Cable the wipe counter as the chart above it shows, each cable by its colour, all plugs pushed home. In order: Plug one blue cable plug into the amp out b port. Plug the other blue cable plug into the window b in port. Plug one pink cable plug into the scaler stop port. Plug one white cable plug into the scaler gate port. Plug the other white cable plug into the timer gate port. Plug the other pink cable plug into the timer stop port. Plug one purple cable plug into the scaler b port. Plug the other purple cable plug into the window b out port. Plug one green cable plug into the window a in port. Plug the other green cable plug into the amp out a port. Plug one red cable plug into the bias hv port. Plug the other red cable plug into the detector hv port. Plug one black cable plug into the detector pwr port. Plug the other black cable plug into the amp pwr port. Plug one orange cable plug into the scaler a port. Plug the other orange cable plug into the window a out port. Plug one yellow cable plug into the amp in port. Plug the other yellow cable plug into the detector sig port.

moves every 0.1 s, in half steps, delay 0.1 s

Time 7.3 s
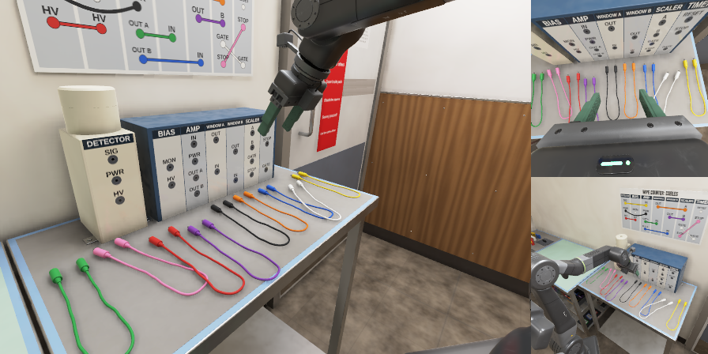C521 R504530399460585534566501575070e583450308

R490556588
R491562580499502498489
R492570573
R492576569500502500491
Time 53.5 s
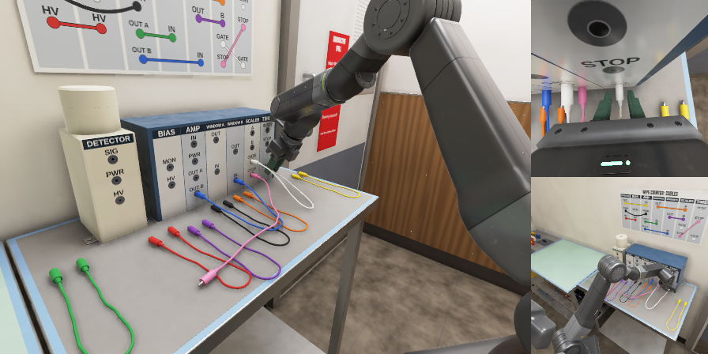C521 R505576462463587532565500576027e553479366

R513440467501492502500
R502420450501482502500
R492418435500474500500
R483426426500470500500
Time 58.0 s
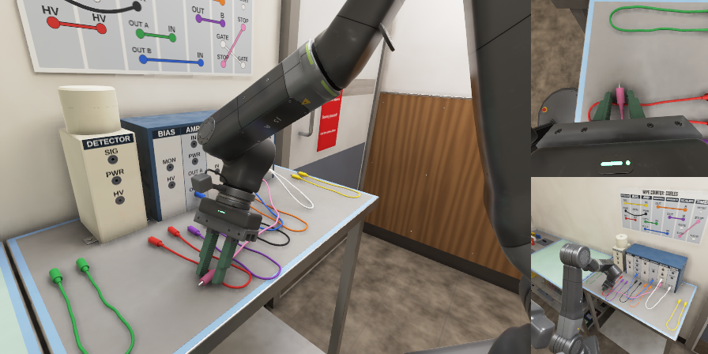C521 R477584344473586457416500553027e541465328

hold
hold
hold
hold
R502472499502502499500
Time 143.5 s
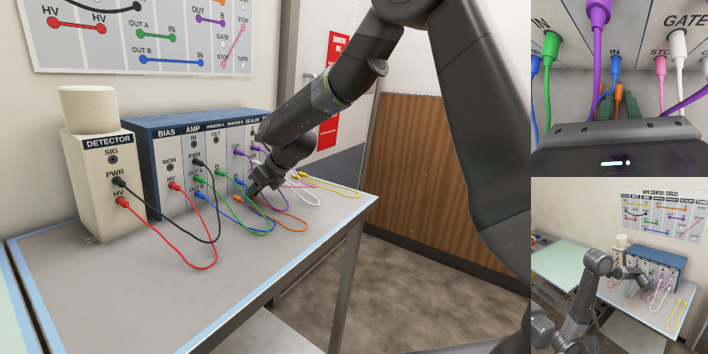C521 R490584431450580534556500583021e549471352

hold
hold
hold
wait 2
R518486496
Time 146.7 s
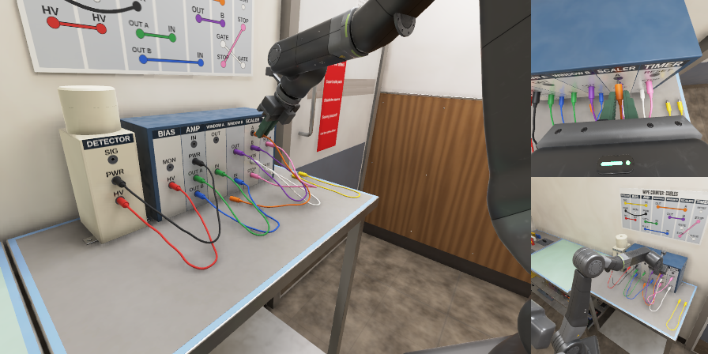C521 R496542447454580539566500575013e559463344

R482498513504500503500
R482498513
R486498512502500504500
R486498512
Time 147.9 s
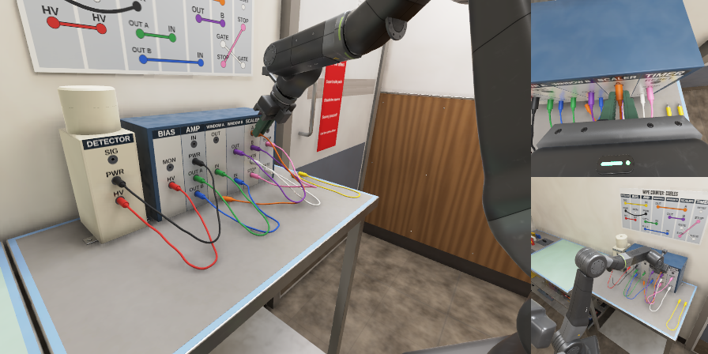C521 R493542449454579540566500575012e558464346

hold
hold
R507490492
R513474482
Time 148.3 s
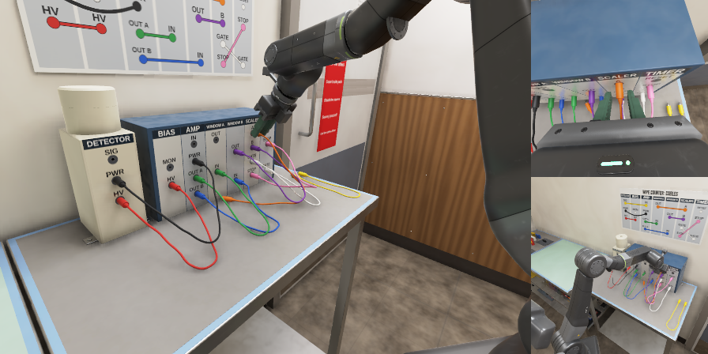C521 R494542448454580539566500575027e558464346

R515466459500496500500
R511472428502488499500
R494492411502482499497
R472516411500480500500
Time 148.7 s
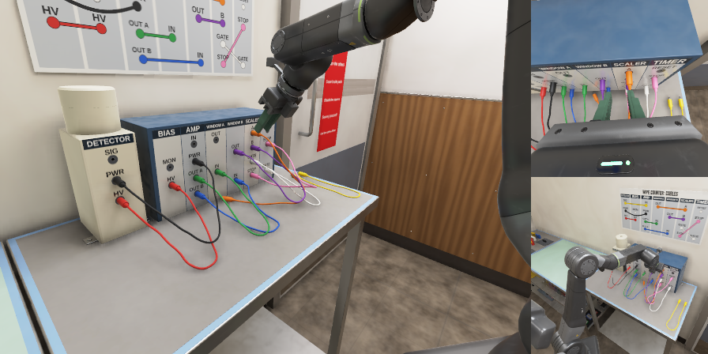C521 R496537437452580537561500579027e563459338

R457542423498478501500
R456560439498478501500
R465574461500482500500
R479582481500486500500
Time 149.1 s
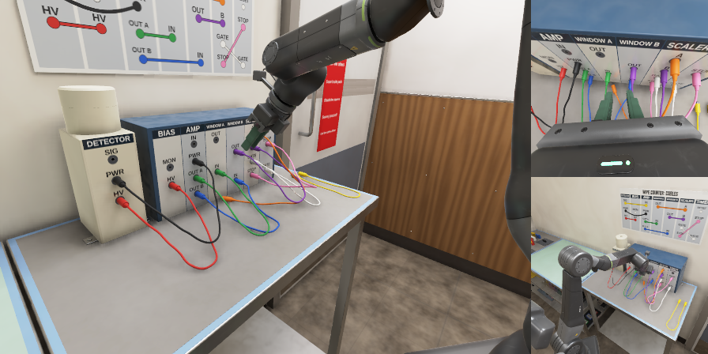C521 R487547422447580529548500588024e562458333

R490568494500492500500
R499542498500496500500
R502518499
R502508499
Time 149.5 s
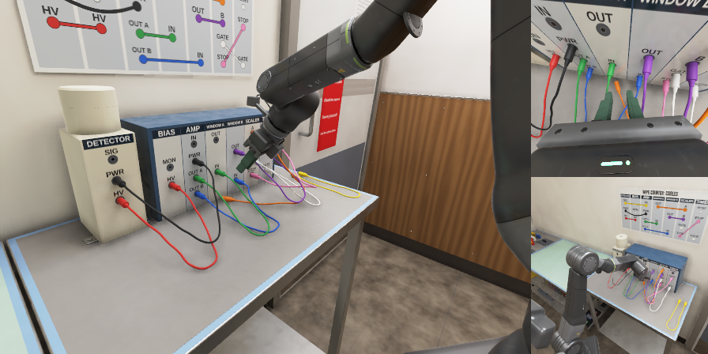C521 R485560420446580526543500590024e557461338

R499504498
hold
hold
R502498499
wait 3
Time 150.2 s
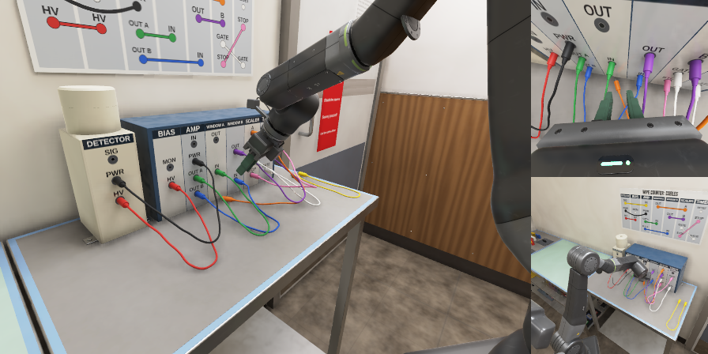C521 R485561421446580526543500590024e556462339

R496516500500496500500
R489536501500492500500
R481554503500492500500
R475562503501492502500
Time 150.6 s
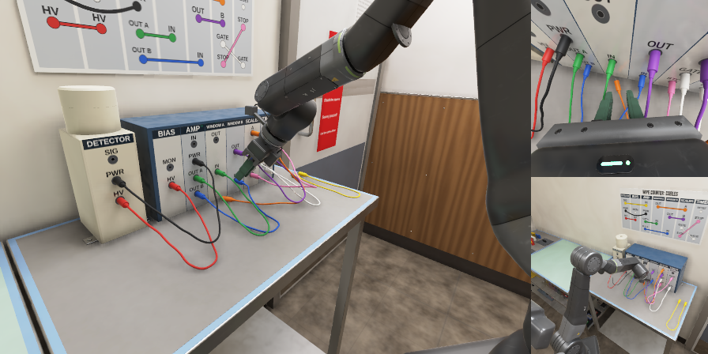C521 R483567421445580524540500592024e555463341

R470562503
R471558505500498500500
R478546504
R484536504
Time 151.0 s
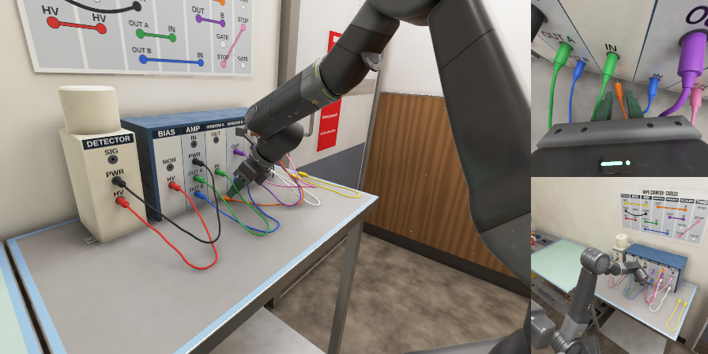C521 R477580423444580522537500593024e547470349

R491520500
R496506500
hold
hold
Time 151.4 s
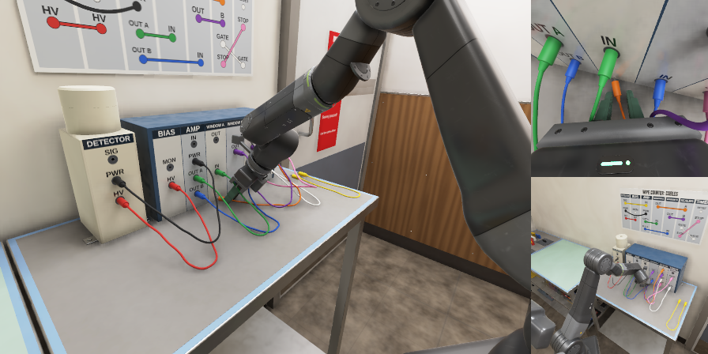C521 R475584423444580522537500593024e544473351

R501500497500500500475
hold
hold
hold
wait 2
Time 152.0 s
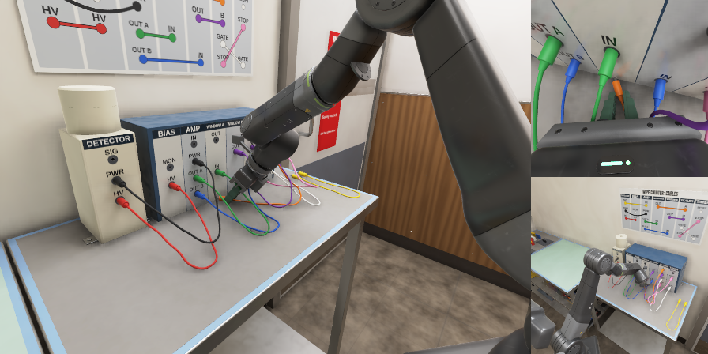C521 R475584423444580522537500593012e544473351

hold
hold
R510482497
R521460494
R530434492500506500500
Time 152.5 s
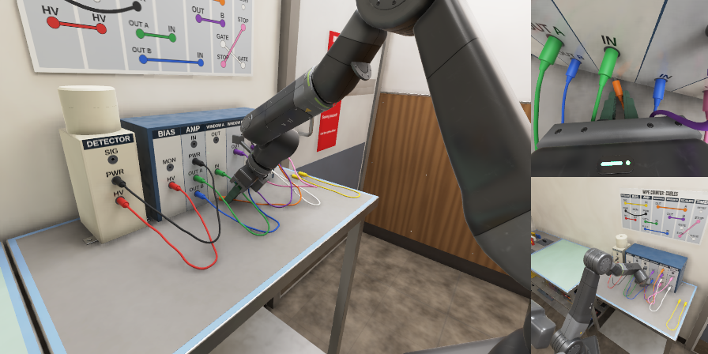C521 R476583423444580522537500593012e545473351

R531418491500512500500
R530410492500518500500
R523408493500520500500
R513406491500518500500
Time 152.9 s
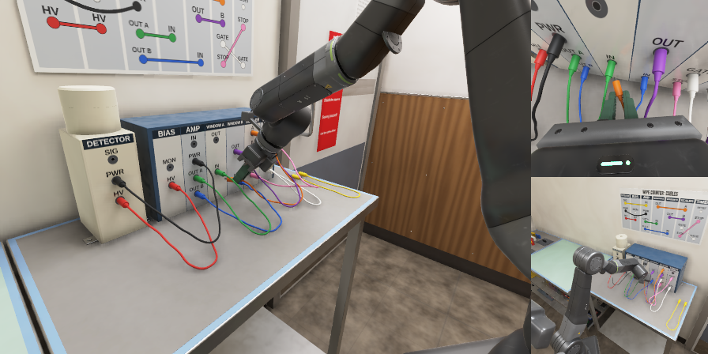C521 R482566421446580527544500590012e553464341

R501408488500518500500
R486424480500522500500
R475442477500524500500
R477464480500518500500
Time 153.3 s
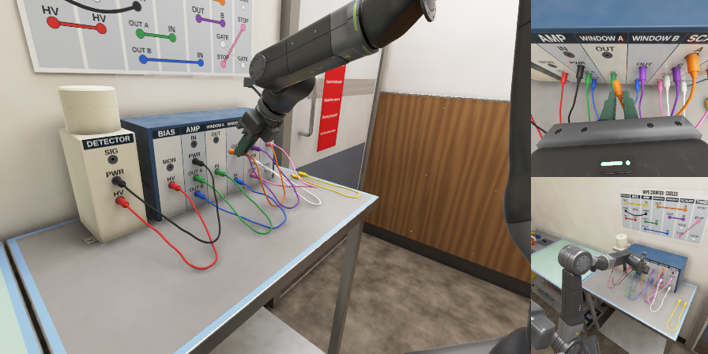C521 R483547419450580534557501582012e559458331

R488484488501510502500
R495494494501506502500
R498496496
hold
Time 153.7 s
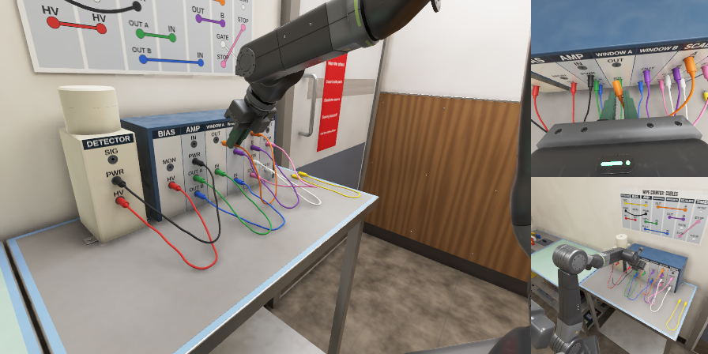C521 R479543416454580539565500576012e559457327

R501498497
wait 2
R496500502499508498500
R493500504499514498500
R488498508499520498500
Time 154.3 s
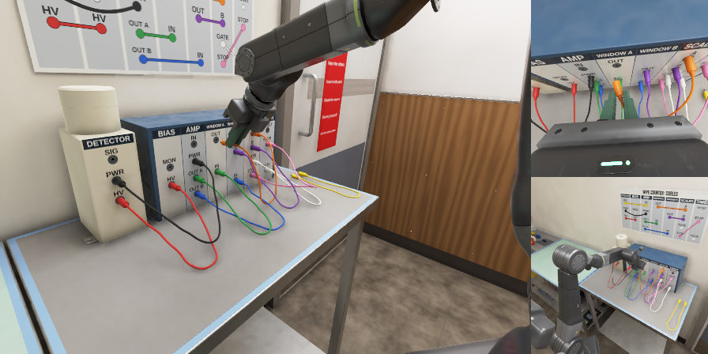C521 R478542416455580540567501574012e558457327

R487498511501524497500
R490500507502518499500
R495498503500510500500
hold
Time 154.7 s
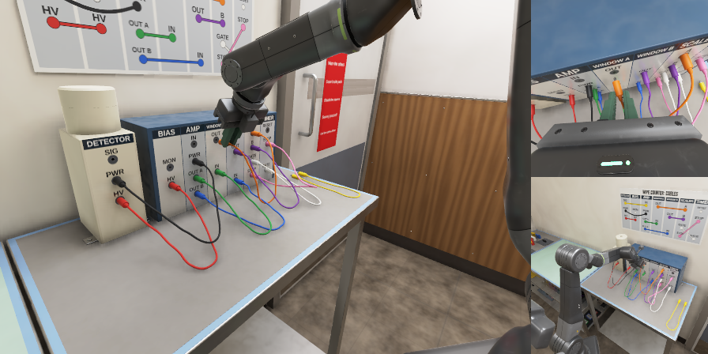C521 R475543418463581546577500563012e554459328

R500500500500502500500
R502500499500502500500
hold
hold
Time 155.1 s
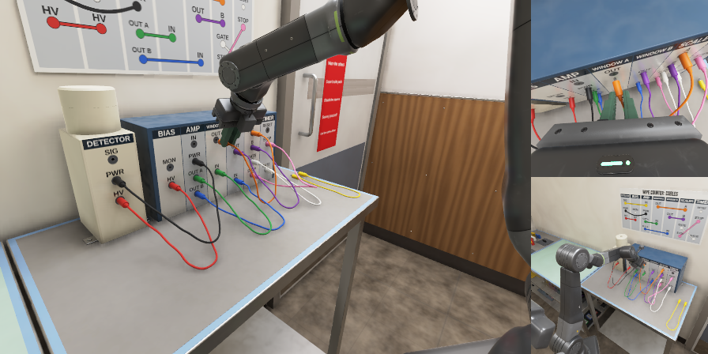C521 R475543419464581547579500561012e554459329

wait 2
R496498502
R492496506501498502500
R490498507
R492498506
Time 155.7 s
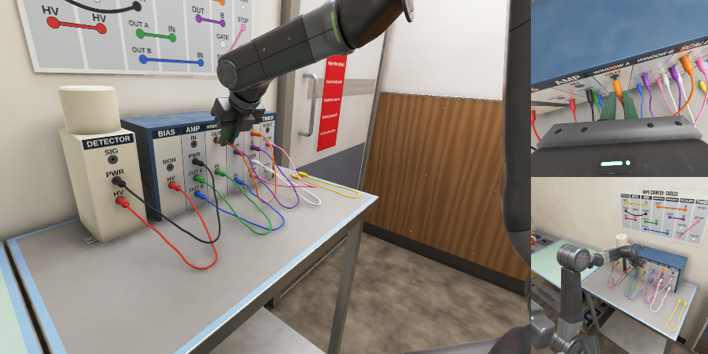C521 R474542420463581547579500562012e553460329

R490498507
R489498510504500503500
hold
hold
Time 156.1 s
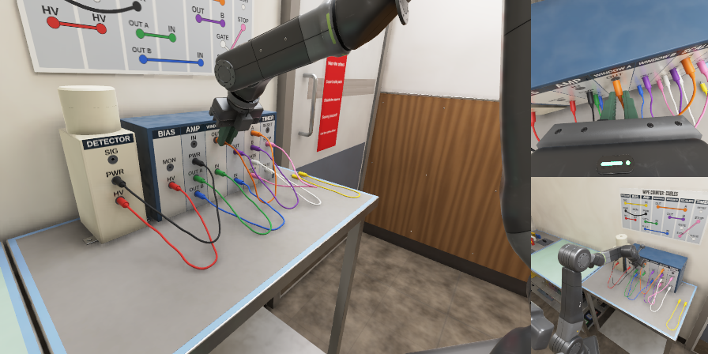C521 R473543420464581547579500562012e552460330

R489498510
R485496514
R481496516504500504500
R480498519
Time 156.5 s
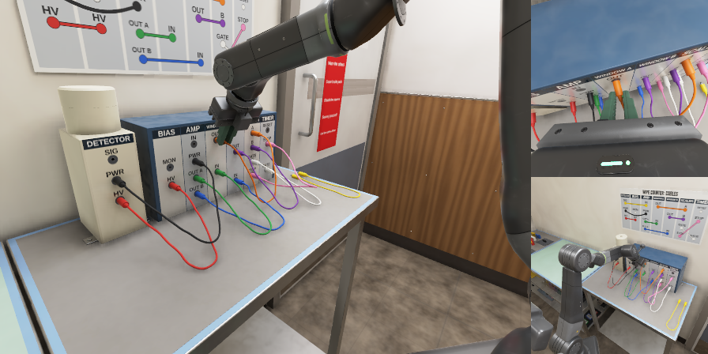C521 R472542421464581547579500562012e551461331

hold
hold
R494500505502498504500
R502500499501498502500
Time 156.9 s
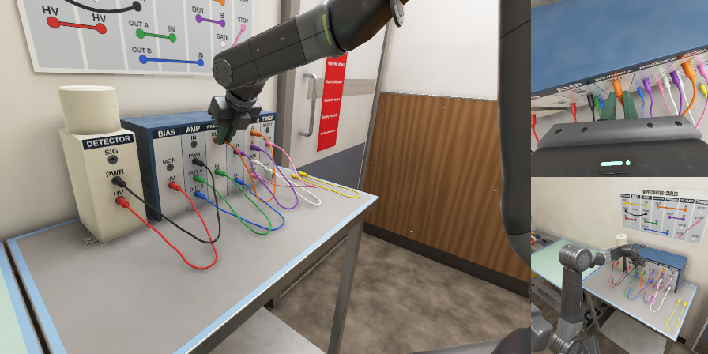C521 R472542421464581547579500562012e551461331

R504500496500500500500
hold
hold
R504500498500500500516
hold
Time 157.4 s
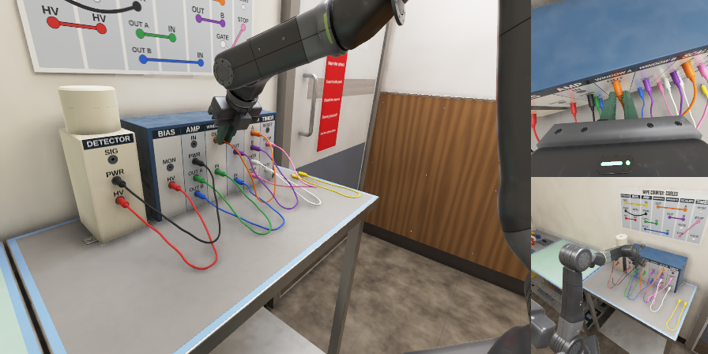C521 R472542421463580546578500562012e551461331

hold
hold
R503496496
R513478491
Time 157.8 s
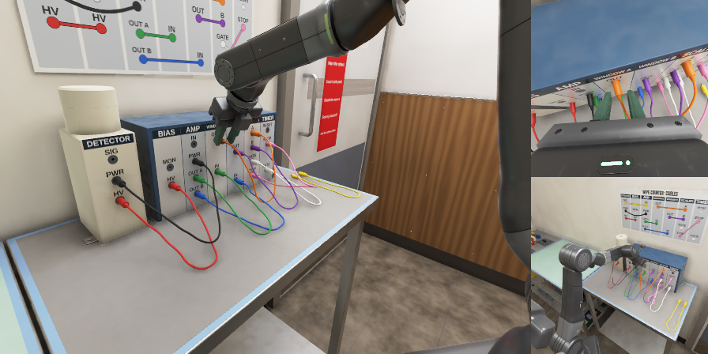C521 R473542421463580546578500562028e552461330

R528462493
R548456516499498498500
R562462545496494497500
R569466562496494497500
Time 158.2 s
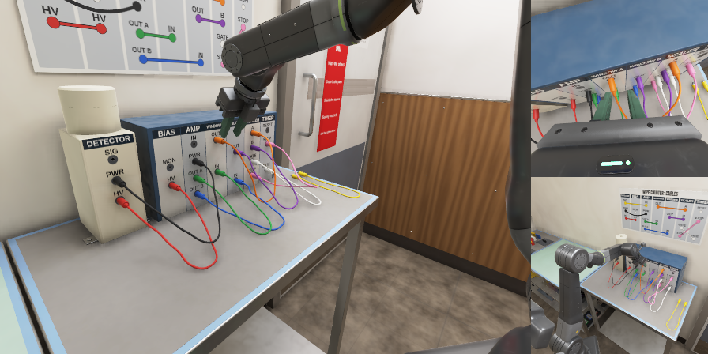C521 R478536422463581546578500563028e556458329

R569470566496494497500
R569472566496494497500
R570478568498494496500
R570492570498494496500
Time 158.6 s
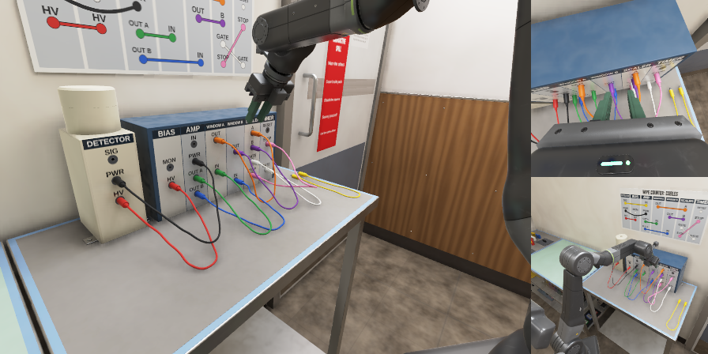C521 R493529437462583542575500567028e561459335

R570508568496494497500
R566528566496494497500
R561542561498494496500
R557556557499494498500
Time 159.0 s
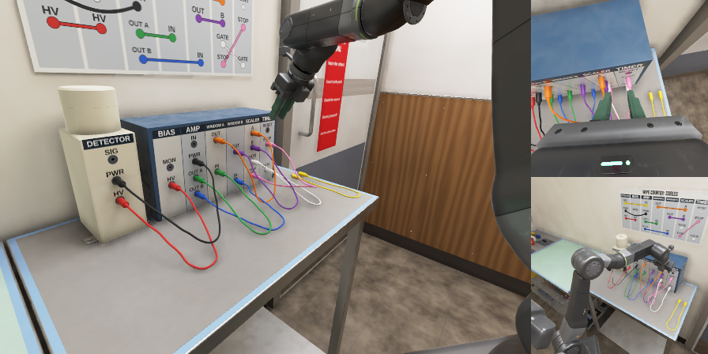C521 R509531452462585538571501570028e563462345

R553566552499496498500
R547574546499496498500
R542580540499496498500
R537578535499498498500
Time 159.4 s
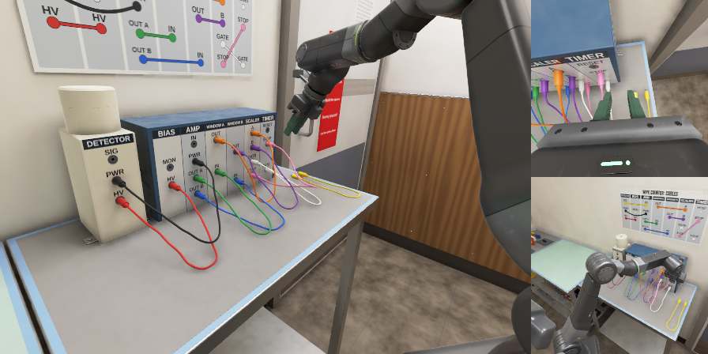C521 R520546464462586535568500573028e565468357

R532572529499498498500
R521550519
R512526510
R505510502
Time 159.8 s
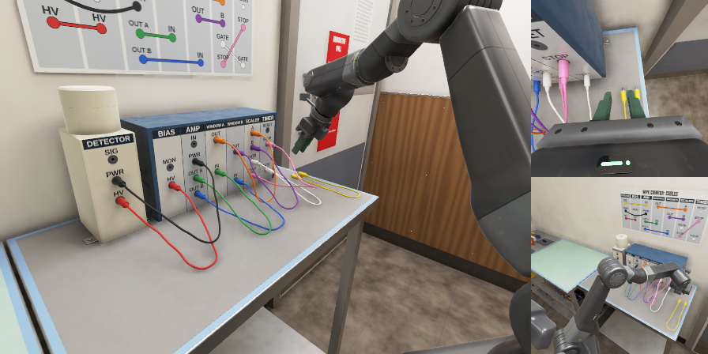C521 R527561471462586533567501574028e565475366

R502504499
R500502500
hold
hold
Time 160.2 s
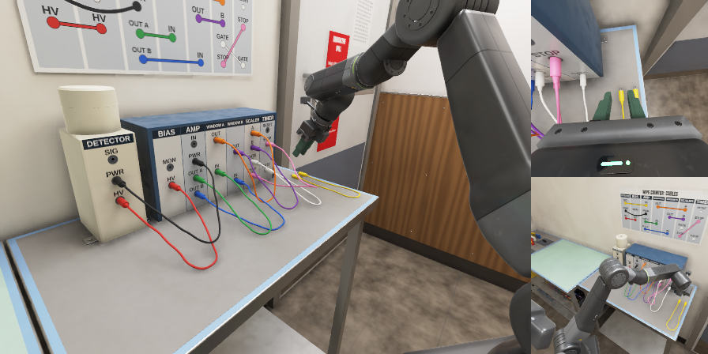C521 R528563472462586534567500574028e565475367

R501498497
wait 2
R501520497499498498500
R502546499
R500568500
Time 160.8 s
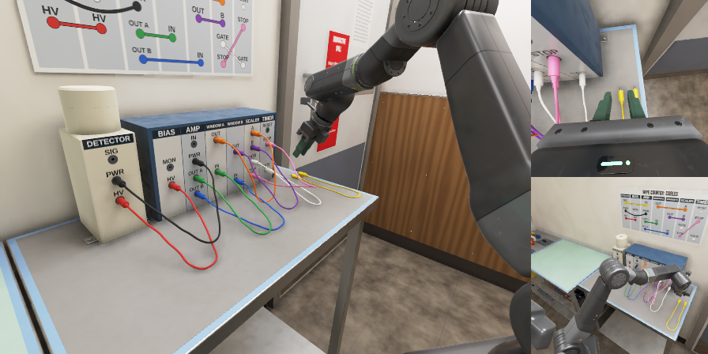C521 R528565472463587533566500575028e565476368

R501576497
R501568497
R501550497
R501528497
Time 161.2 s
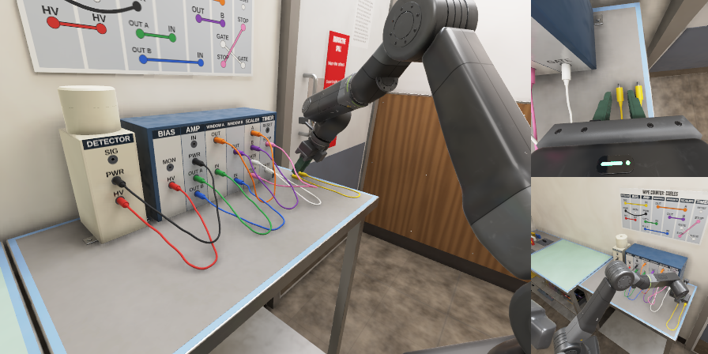C521 R528580472463587533566500575028e563481373

R499510498
hold
hold
R501500497500498500472
hold
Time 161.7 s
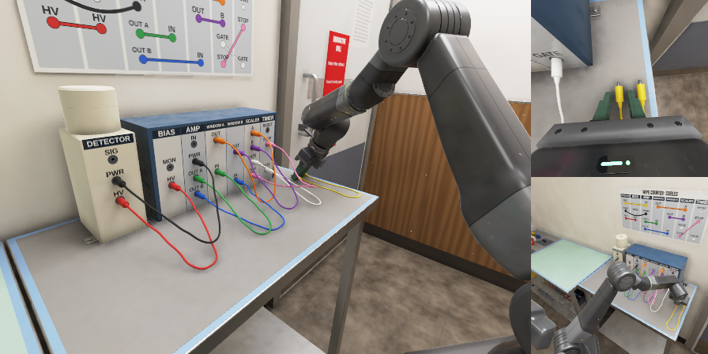C521 R528584472463587533566500575028e563483375

hold
hold
hold
hold
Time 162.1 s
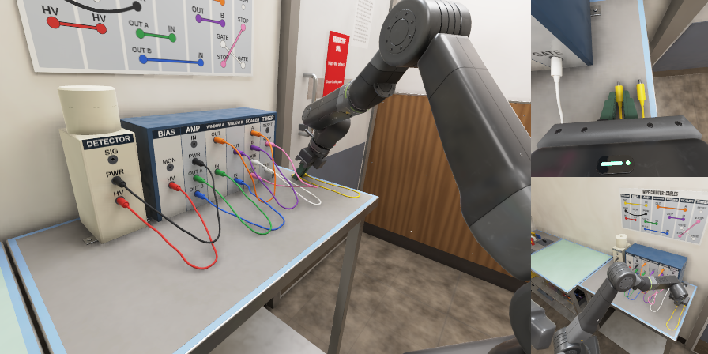C521 R528584472462587533566500575012e563483375

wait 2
R501472497
R505444493
R517418480
R527408469
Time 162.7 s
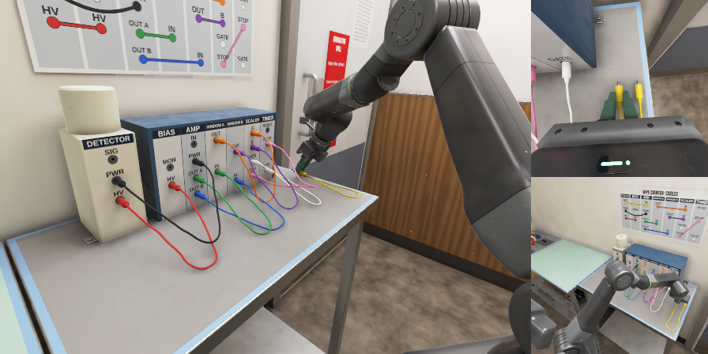C521 R529577471462587532566500575012e564480372

R535402463
R538406459
R537410453
R537412444
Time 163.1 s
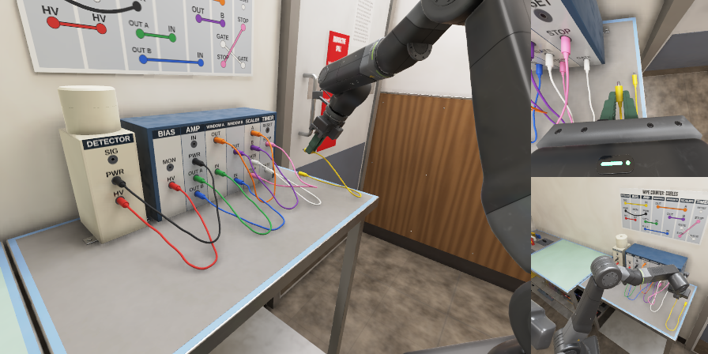C521 R537556462462587533566500575012e570469360

R535418436
R534424429
R533432423
R533436419
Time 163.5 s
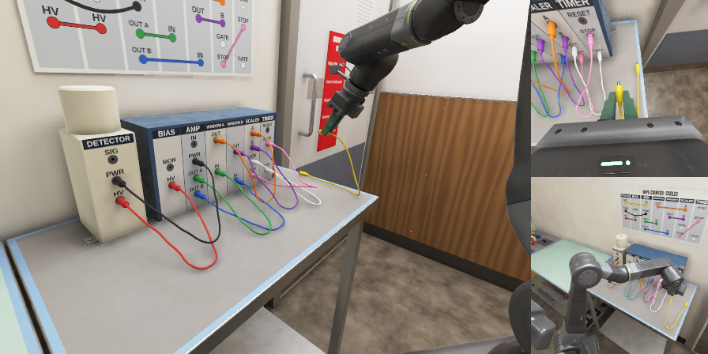C521 R545538448462587533566500575012e577459343

R528440412
R519446408
R501458403
R483470399
